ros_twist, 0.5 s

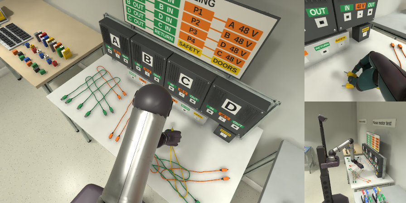R 565 98 870, 48 29 -83, 53 -85 0, 1, tips 19 35 124, 17 58 126, 6 45 63, -10 43 56, -22 42 51. Base. Camera 157 -41 1760, 46 32 -83, 60 -80 3

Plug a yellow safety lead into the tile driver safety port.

twist: {linear: {x: 0.077, y: -0.060, z: 0.016}, angular: {x: 0.01, y: 0.02, z: -0.71}}
gripper: {position: 0.001}
thumb: {thumb_x: 0.000, thumb_y: 0.014, thumb_z: -0.007}
index: {index_x: 0.002, index_y: -0.014, index_z: -0.008}
middle: {middle_x: 0.000, middle_y: 0.000, middle_z: 0.000}
ring: {ring_x: 0.000, ring_y: 0.000, ring_z: 0.000}
little: {little_x: 0.000, little_y: 0.000, little_z: 0.000}
cmd_vel: {linear: {x: 0.000, y: 0.000}, angular: {z: 0.000}}
